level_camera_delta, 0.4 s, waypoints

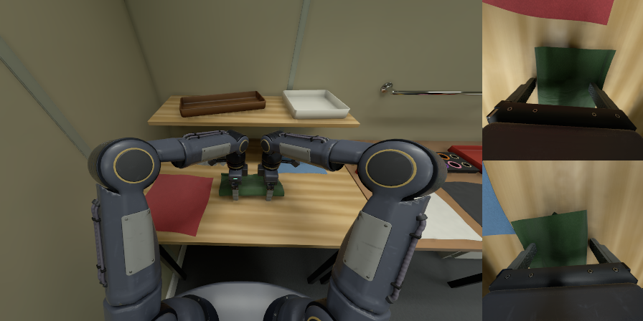R 108 534 425, 0 100 -3, -3 -3 -100, 107. L -20 534 428, 0 100 -3, 3 3 100, 107. Base. Head 0 42. Camera 549, 0 67 74, 100 0 0

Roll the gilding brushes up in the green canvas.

R500501505499500500501 L499502505499500500501 E500500
